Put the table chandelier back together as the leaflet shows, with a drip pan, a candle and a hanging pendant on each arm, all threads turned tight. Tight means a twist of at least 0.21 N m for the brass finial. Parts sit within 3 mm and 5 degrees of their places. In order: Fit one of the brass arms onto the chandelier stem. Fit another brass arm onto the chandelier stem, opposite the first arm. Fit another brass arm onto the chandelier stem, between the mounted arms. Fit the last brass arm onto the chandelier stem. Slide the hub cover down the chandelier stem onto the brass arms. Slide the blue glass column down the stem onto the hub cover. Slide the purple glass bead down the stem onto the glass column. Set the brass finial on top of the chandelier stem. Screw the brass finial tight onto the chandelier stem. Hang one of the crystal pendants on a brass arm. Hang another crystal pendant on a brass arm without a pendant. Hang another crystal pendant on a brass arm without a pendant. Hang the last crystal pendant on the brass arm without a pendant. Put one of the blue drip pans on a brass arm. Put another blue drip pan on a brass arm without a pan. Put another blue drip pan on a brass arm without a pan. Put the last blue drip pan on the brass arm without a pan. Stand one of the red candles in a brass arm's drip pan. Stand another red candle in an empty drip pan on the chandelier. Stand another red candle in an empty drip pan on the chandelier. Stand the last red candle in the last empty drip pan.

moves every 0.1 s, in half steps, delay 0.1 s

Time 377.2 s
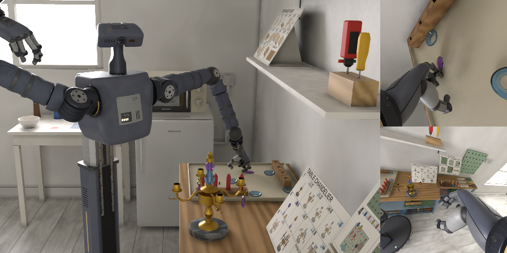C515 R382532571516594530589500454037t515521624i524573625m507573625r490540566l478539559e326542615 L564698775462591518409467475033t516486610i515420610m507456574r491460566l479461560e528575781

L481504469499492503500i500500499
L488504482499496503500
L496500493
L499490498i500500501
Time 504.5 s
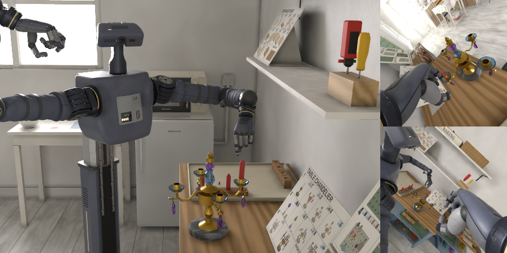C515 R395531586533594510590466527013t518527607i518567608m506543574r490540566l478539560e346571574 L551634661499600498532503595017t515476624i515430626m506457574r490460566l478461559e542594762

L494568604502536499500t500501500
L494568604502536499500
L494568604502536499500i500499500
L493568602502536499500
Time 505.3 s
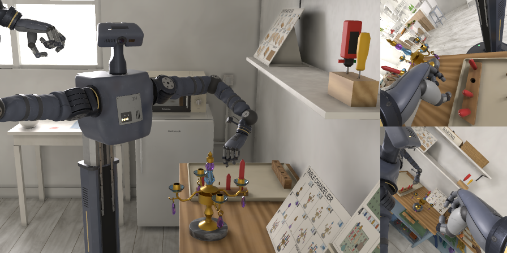C515 R395531586533594510590466527013t518527607i518567608m506543574r490540566l478539560e346571574 L548662703500600499573501568019t515477624i516429626m506456575r490460566l478461559e531584779

L499540519
L499522503
L500506500
hold
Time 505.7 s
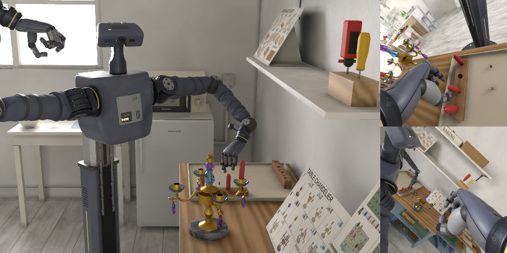C515 R395531586533594510590466527013t518527607i518567608m506543574r490540566l478539560e346571574 L548670709500600500578500562019t515477624i516429626m506456575r490460566l478461559e531585779

hold
L500512500500502500500
L501528497503504501500
L501536497
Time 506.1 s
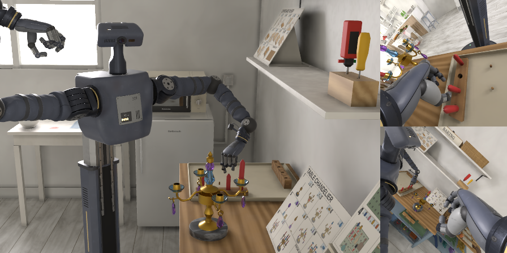C515 R395531586533594510590466527013t518527607i518567608m506543574r490540566l478539560e346571574 L548671709500600500578500562019t515477624i516429626m506456575r490460566l478461559e531586779

L500536500
L498528501
L498518501
L500508500
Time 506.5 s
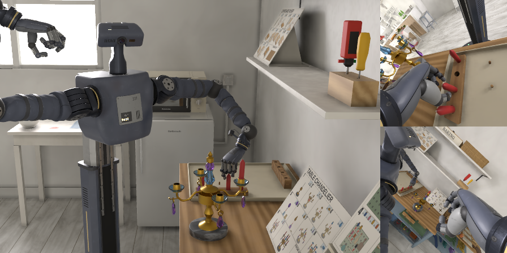C515 R395531586533594510590466527013t518527607i518567608m506543574r490540566l478539560e346571574 L548679709500600501579500561019t515477624i516429626m506456575r490460566l478461559e533590777

L500502500
hold
Lt500496500i499505499
Lt500490500i499506500
hold
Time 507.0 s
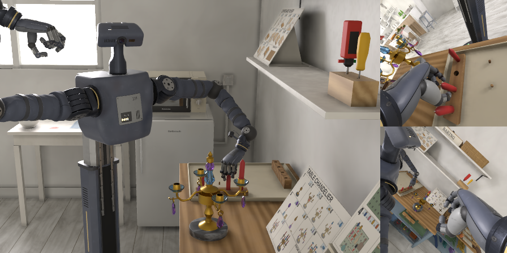C515 R395531586533594510590466527013t518527607i518567608m506543574r490540566l478539560e346571574 L548680709500600501579500561018t515477624i515430626m506456575r490460566l478461559e533591776

Lt500496500i500505500
hold
Lt501493498i502511497m500500499r500500499l501499500
Lt502481494i503520493m500500497r500500497l501499498
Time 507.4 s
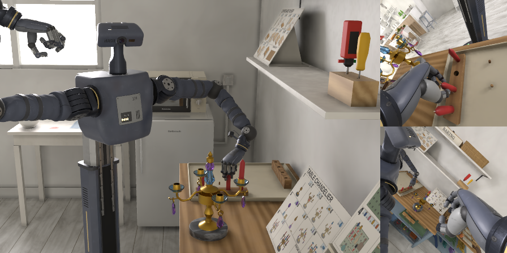C515 R395531586533594510590466527013t518527607i518567608m506543574r490540566l478539560e346571574 L548680709500600501579500561008t515470624i515436626m506456575r490460566l478461559e533591776

Lt503472489i505527488
Li505525489m500500497r500500497l501500497
Lt502475490i504524490m500500497r500500497
Lt502477491i504522491m500500497r500500497l500500498
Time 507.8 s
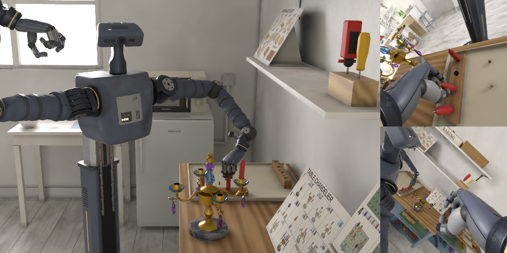C515 R395531586533594510590466527013t518527607i518567608m506543574r490540566l478539560e346571574 L548680709500600501579500561005t515467624i515439625m506456571r490460563l479461557e533591776

Lt502479493i502521492m500500497r500500497l500500498
Lt505482494i497519492m500500497r500500497l500500498
L500496500t507484495i501517494m500500497l500499498
L500480500t505486495i502514495m500500497r500499498l500499498
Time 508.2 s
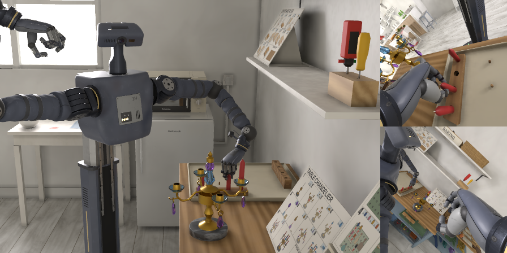C515 R395531586533594510590466527013t518527607i518567608m506543574r490540566l478539560e346571574 L547680709500600501579500561005t513467624i515439625m506456568r491460560l479461554e533591776

L499458498t503487496i502513496m500500497l500499498
L498438492500498500500t501488496i502512496m500500497r499499498
L497426479500492500500t500487496i502514496m500499498r499499499l500499499
L491430448500480500500t500486496i502514495l500499499
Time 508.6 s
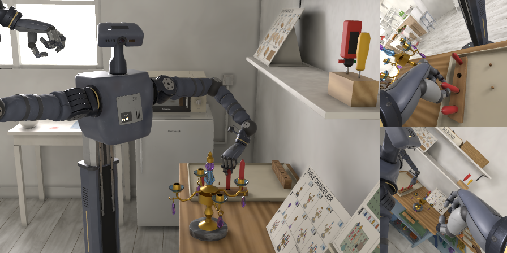C515 R395531586532594510590466527013t518527607i518567608m506543574r490540566l478539560e346571574 L547672708500600501579500562005t517468624i515438625m506456564r490459558l479459552e532587778

L487440415500468500500
L485446394500462500500t501486496r500498499
L483448386498458501500
L482448384498456501500e529526461
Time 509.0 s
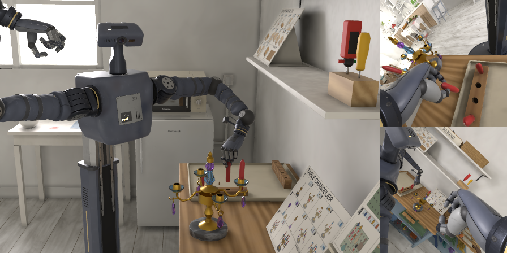C515 R395531586533594510590466527013t518527607i518567608m506543574r490540566l478539560e346571574 L545658692500600501564499577006t516468624i515439625m506455563r490458557l478458551e533588777

L482446384500456500500e534532449
L482446384500456500500e538536436
L480448385500454500500
L482448384499456498500
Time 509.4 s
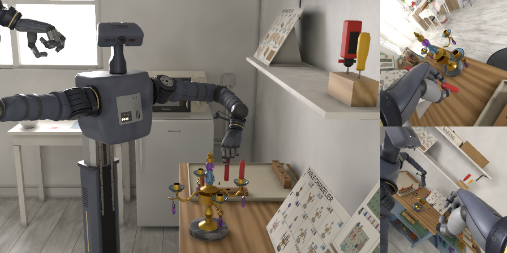C515 R395531586533594510590466527013t518527607i518567608m506543574r490540566l478539560e346571574 L541646666500600502535499594006t516468624i515439625m506455563r490457556l478458551e540595765

L482448384500456500500
L480448385500456500500
L480448385500456500500
L482448384500454500500
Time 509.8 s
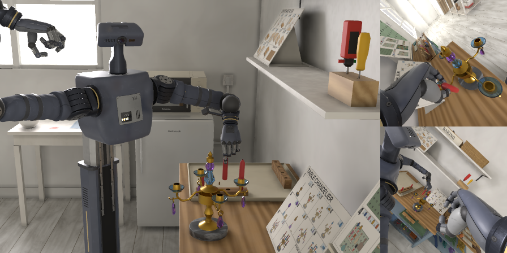C515 R395531586532594510590466527013t518527607i518567608m506543574r490540566l478539560e346571574 L537634641500600502503498600006t516468624i515439625m506455563r490457556l478458551e549601742

L482448384500454500500
L480448385500456500500
L482452389499458498500
L484466397499460498500e476468378
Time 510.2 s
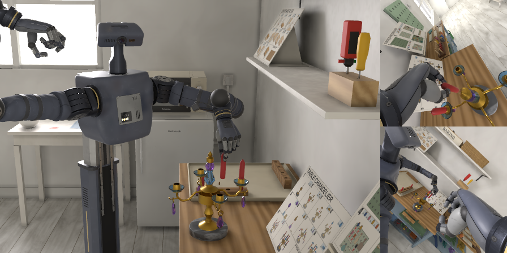C515 R395531586532594510590466527013t518527607i518567608m506543574r490540566l478539560e346571574 L533622615499600501469498595006t516468624i515439625m506455563r490457556l478458551e550600710

L486486412502466499500
L491518439502476499500
L495546466500486500500
L500552488500492500500
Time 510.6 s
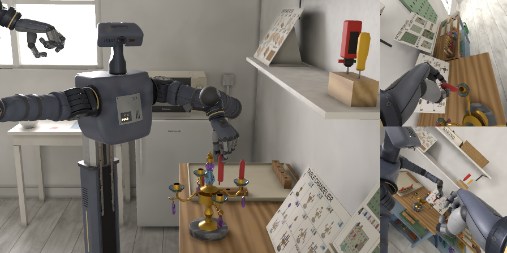C515 R395531586533594510590466527013t518527607i518567608m506543574r490540566l478539560e346571574 L529619595499600501447498585006t516468624i515439625m506455563r490457556l478458551e545595688

L502542499
L501524502
hold
hold
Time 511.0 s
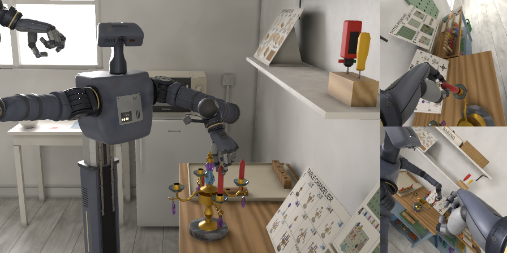C515 R395531586532594510590466527013t518527607i518567608m506543574r490540566l478539560e346571574 L529628594499600501444498583006t516468624i515439625m506455563r490457556l478458551e543600687

hold
Lt500485495
hold
hold
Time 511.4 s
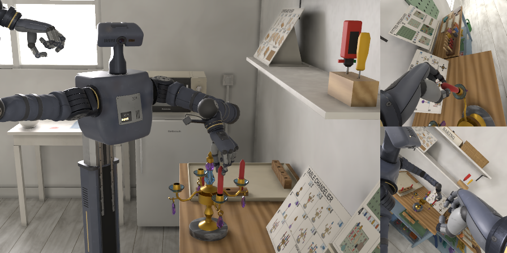C515 R395531586533594510590466527013t518527607i518567608m506543574r490540566l478539560e346571574 L529628594499600501444498583006t516468624i515439625m506455563r490457556l478458551e543600687

hold
L499508498503500501500
L501514497
L499518498503500501500
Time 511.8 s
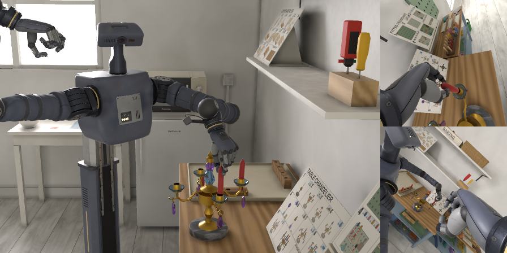C515 R395531586533594510590466527013t518527607i518567608m506543574r490540566l478539560e346571574 L529628594499600502444498583006t515468624i515439625m506455563r490457556l478458551e543600687

L500516500
L501510502
hold
hold
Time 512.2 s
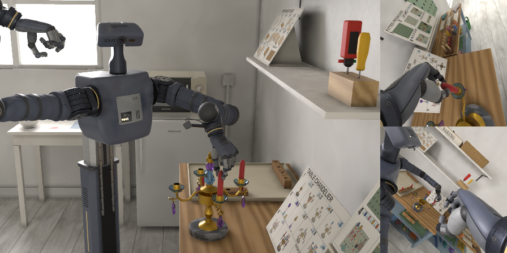C515 R395531586533594510590466527013t518527607i518567608m506543574r490540566l478539560e346571574 L529632593498600503444496583006t515468624i515439625m506455563r490457556l478458551e543601687

hold
hold
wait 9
L500508500
L500516500
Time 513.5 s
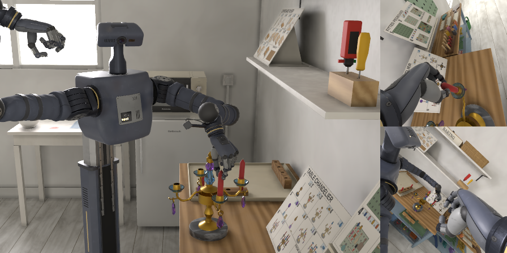C515 R395531586533594510590466527013t518527607i518567608m506543574r490540566l478539560e346571574 L529632594499600503444496583006t515468624i515439625m506455563r490457556l478458551e543602687

L498520501
L500516500t501489497i502511497
L501510502t500496499i500504499
Lt500501500i500499500
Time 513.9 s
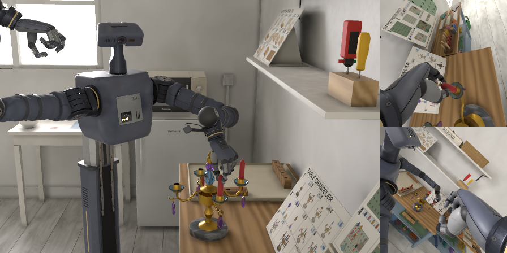C515 R395531586533594510590466527013t518527607i518567608m506543574r490540566l478539560e346571574 L529636594499600503444496583006t515468624i515438625m506455563r490457556l478458551e542603688

Lt500502500i500498500
Lt500503500i500497500
Lt500504500i500496500
hold
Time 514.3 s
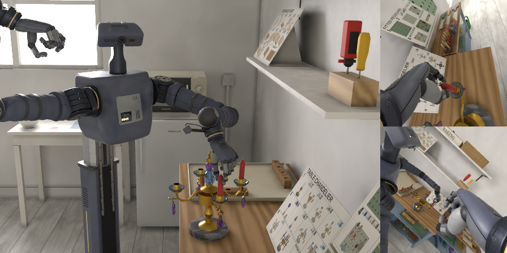C515 R395531586533594510590466527013t518527607i518567608m506543574r490540566l478539560e346571574 L529636594499600503444496583010t515471624i515435625m506455563r490457556l478458551e542604688

Lt500503500m500502503r500501502l500502504
Lt500502500i500499500m500502507r500502506l500501503
Li500499500m500501509r500501504l501502506
Lr500501503l501501504
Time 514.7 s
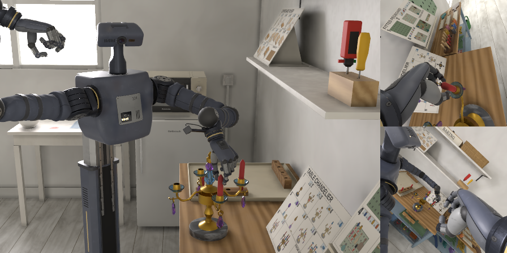C515 R395531586533594510590466527013t518527607i518567608m506543574r490540566l478539560e346571574 L529636594499600503444496583014t515474624i515432625m506457569r490459561l478460555e542604688

Lr500500502l500500503
Lm500500502l500500502
Lm500500502r500500502l500500502
Lr500500502
L500496500m500499501r500500502
L500480500r500500502
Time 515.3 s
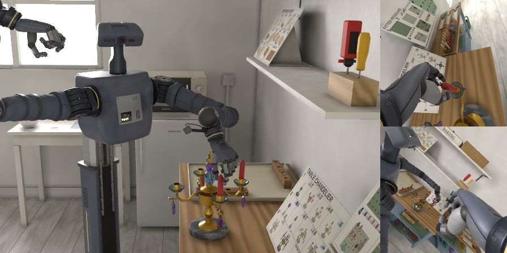C515 R395531586533594510590466527013t518527607i518567608m506543574r490540566l478539560e346571574 L529636594499600503444496583015t515474624i515432625m506457574r490459563l478461559e542604688

L500458500500502500500e506470494
L502436508500506500500r500501501e511464503
L505428522500510500500t500501500r500501501e514466513
L510448547500522500500
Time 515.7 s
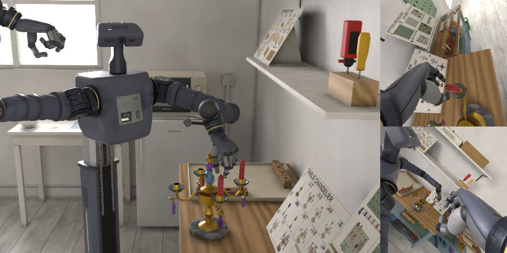C515 R395531586533594510590466527013t518527607i518567608m506543574r490540566l478539560e346571574 L529627594499600503445496584015t515474624i515432625m506456574r490459565l478461559e544599687

L516478571500534500500i499499500
L523510590500544500500i500499500
L526534605498550501500t501501500i500499500
L524546610499554503500t500501500
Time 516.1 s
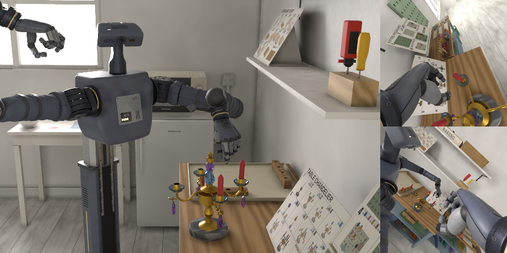C515 R395531586533594510590466527013t518527607i518567608m506543574r490540566l478539560e346571574 L533622608500600503467497594016t515475624i515431625m506456574r490460566l478461559e549598703

L520548610501554502500i500499500
L515548610501556502500t500501500
L511548611499556503500
L505548612499556503500
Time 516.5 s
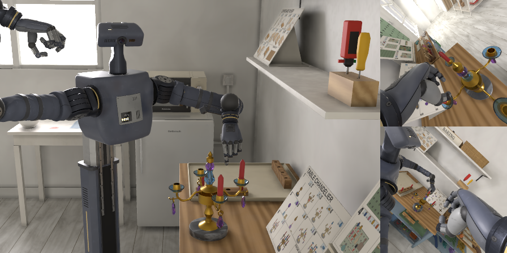C515 R395531586533594510590466527013t518527607i518567608m506543574r490540566l478539560e346571574 L537633636501600503513497599018t515476624i515430625m506456574r490460566l478461559e549602738

L499550613501556502500
L492550610501556502500
L485550609501556502500t500501500i500499500
L475548608501556502500
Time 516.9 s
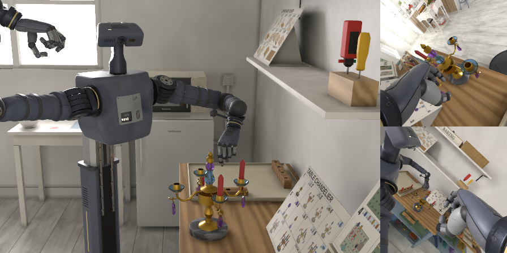C515 R395531586533594510590466527013t518527607i518567608m506543574r490540566l478539560e346571574 L537642657501600502548498588018t515477624i515430625m506456574r490460566l478461559e545601754

L468548607501556502500
L462550605501556502500
L457550604502556503500
L454548603502554503500
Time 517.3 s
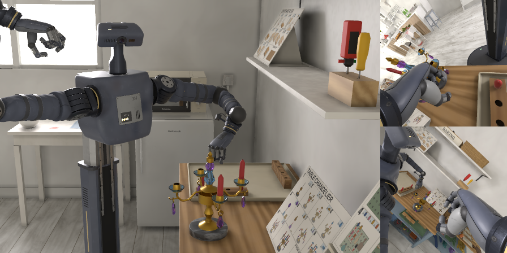C515 R395531586533594510590466527013t518527607i518567608m506543574r490540566l478539560e346571574 L530653680502600501580498560020t515477624i515429625m506456574r490460566l478461559e538596769

L453546601503554501500
L456546590503548501500
L464546575501540502500
L480542546501524502500
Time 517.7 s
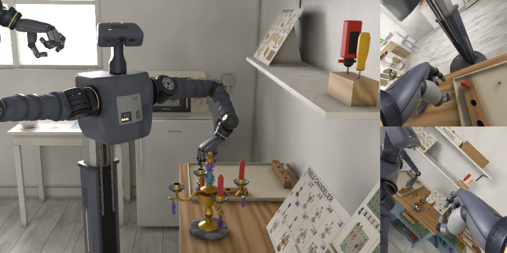C515 R395531586533594510590466527013t518527607i518567608m506543574r490540566l478539560e346571574 L520663702501600501597499524020t515477624i515429625m506456574r490460566l478461559e533589777

L492536518503510501500
L497522504
hold
L500500500500500500500
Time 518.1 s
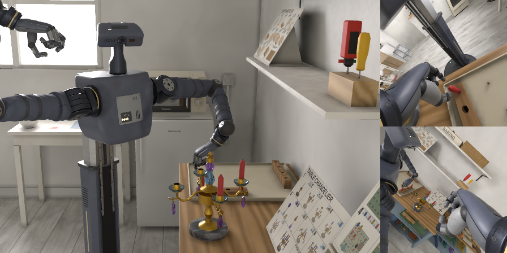C515 R395531586533594510590466527013t518527607i518567608m506543574r490540566l478539560e346571574 L517670708501600502599499513020t515477624i515429625m506456574r490460566l478461559e532590777

hold
L501502502
L503514501498502501500
L501528502
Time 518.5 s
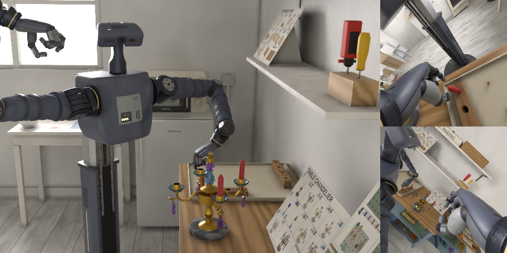C515 R395531586533594510590466527013t518527607i518567608m506543574r490540566l478539560e346571574 L517671708501600502599499513020t515477624i515429625m506456574r490460566l478461559e532590777

L501534502
L500536500
L500528500
L500518500
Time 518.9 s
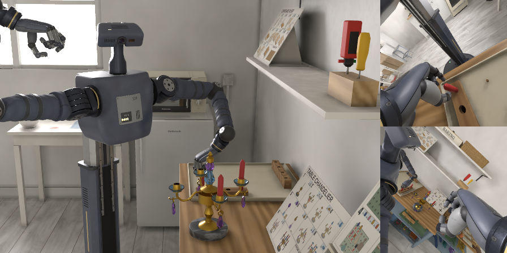C515 R395531586533594510590466527013t518527607i518567608m506543574r490540566l478539560e346571574 L518678708500600501599500512020t515477624i515429625m506456574r490460566l478461559e533593776

L500510500
hold
hold
Lt500497500i499504500
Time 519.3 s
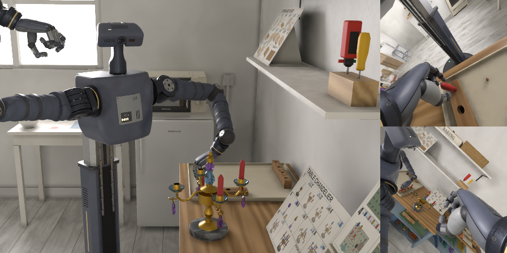C515 R395531586533594510590466527013t518527607i518567608m506543574r490540566l478539560e346571574 L518680708500600501599500512020t515477624i515429625m506456574r490460566l478461559e533595775

Lt500492500i500508500
Lt501491499i501509498m500500499r500500499
Lt500499500i500503500m499500500r500499500
Lt500498500i500504500
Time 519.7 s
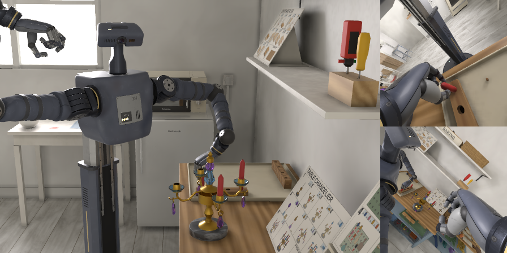C515 R395531586533594510590466527013t518527607i518567608m506543574r490540566l478539560e346571574 L518680708500600501599500512009t515470624i516437625m506456574r490460566l478461559e533595775

Lt500495499i500505499
Lt502480494i503519493m500500497r500500497l501500498
Lt503469487i505529486
Lt504468487i506529486m501500497l501499497
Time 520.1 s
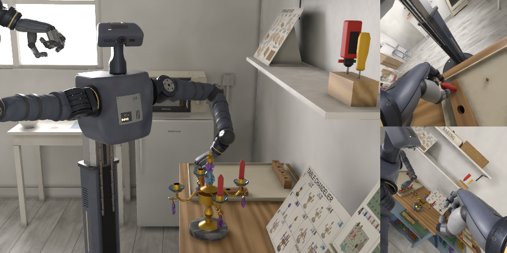C515 R395531586533594510590466527013t518527607i518567608m506543574r490540566l478539560e346571574 L518680708500600501599500512005t515468623i516439624m506456572r490459564l479461558e533595775

Li505529486m501500497r500500497
Lt505471487m500500497l500500498
Lt504472488i505526488m500500497r500500497l500500498
Lt504476490i504524490m500500497r500500497l500500498
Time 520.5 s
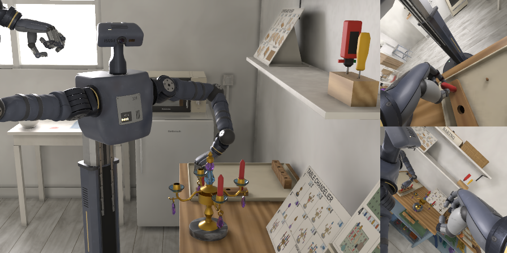C515 R395531586533594510590466527013t518527607i518567608m506543574r490540566l478539560e346571574 L518680708500600501599500512004t515467623i516439625m506456569r490459561l479460555e533595775

L500496500t503479492i503521491m500500497l500499498
L500480500t503481493i502520492m500500497r500499497l500499498
L496462497t503483494i502518493m500500497l500499498
L482452480500502500500i503517494l500499498
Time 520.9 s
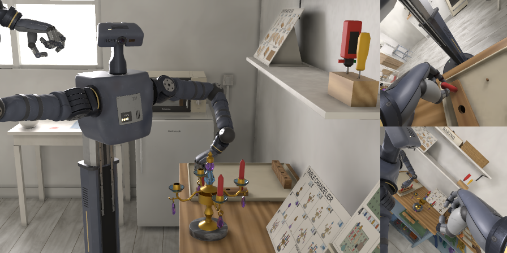C515 R395531586533594510590466527013t518527607i518567608m506543574r490540566l478539560e346571574 L518677708500600501599500512005t515467623i515439625m507456565r490459558l479459553e533594775

L465450458t503484495m500499498r499499498e511504487
L448448435
L435444420500502500500t503483494r500499499
L431444413499502498500
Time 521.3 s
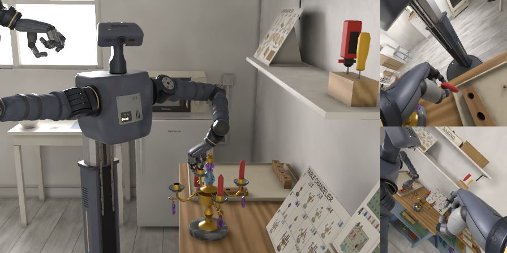C515 R395531586533594510590466527013t518527607i518567608m506543574r490540566l478539560e346571574 L509666698500600501599499511006t515468624i516439625m507455563r490458556l478458551e535595772

L434444411
L440442408502500499500t502481493i503519493r500499500e539554389
L445440405502502499500e537546372
L456440401t503480493i504520492
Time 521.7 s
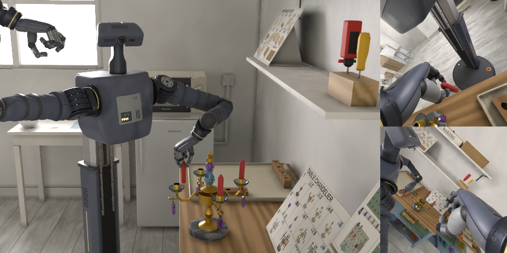C515 R395531587533594510590466527013t518527607i518567608m506543574r490540566l478539560e346571574 L495653677502600501600498509006t515468624i515439625m507455563r490457556l478458551e543608753

L463442397
L474440395500502500500t503481493
L485440394499502498500i502519492
L496442390
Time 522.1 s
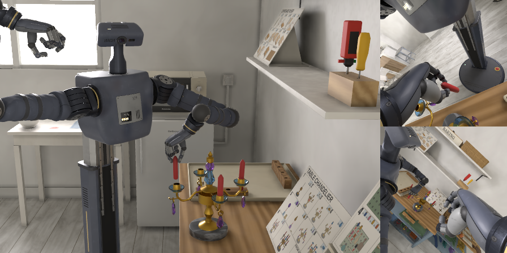C515 R395531586532594510590466527013t518527607i518567608m506543574r490540566l478539560e345571574 L488640654503600501600497508005t515468624i518439625m507455563r490457556l478458551e547613722

L503444391499502498500
L509444392t504480493i502520492
L511448396
L510464410
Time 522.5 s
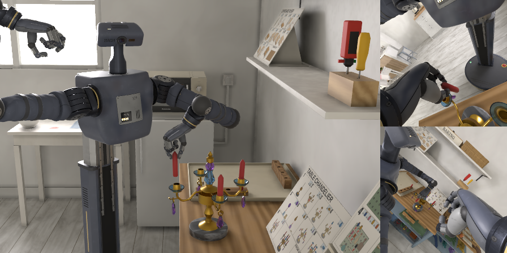C515 R395531586532594510590466527013t518527607i518567608m506543574r490540566l478539560e345571574 L489627630504600502600496507005t515468624i517439625m507455563r490457556l478458551e545607696

L507486430499502498500
L505512459e489488472
L503528485e497502495
L503520498e500510504
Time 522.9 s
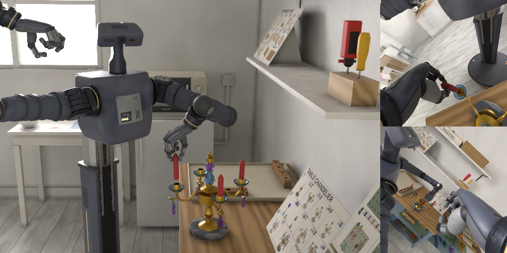C515 R395531586533594510590466527013t518527607i518567608m506543574r490540566l478539560e346571574 L490626617504600502600495506005t516468624i517439625m507455563r490457556l478458551e540602682

hold
hold
Li501519493
hold
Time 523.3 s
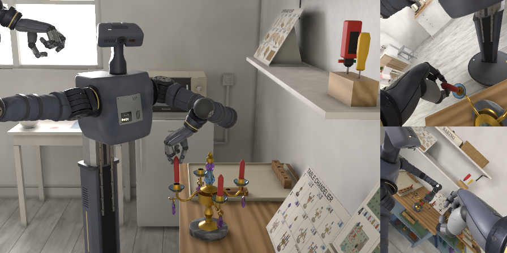C515 R395531586533594510590466527013t518527607i518567608m506543574r490540566l478539560e346571574 L490628617504600501600495506005t516468624i517439625m507455563r490457556l478458551e540603683

hold
Lt502482493i503518493
hold
L500502500t502484495i503517494
L500510500
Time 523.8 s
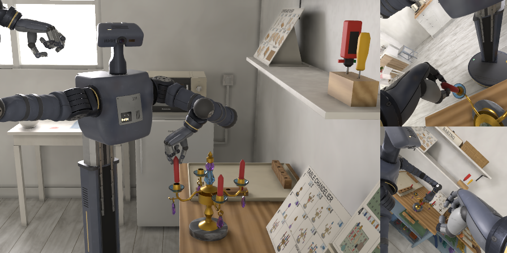C515 R395531586533594510590466527013t518527607i518567608m506543574r490540566l478539560e346571574 L490628617504600501600495506005t517467623i515439625m507455563r490457556l478458551e540603683

L500518500t502483494i503518493
L500520500
L500518500
L501510502
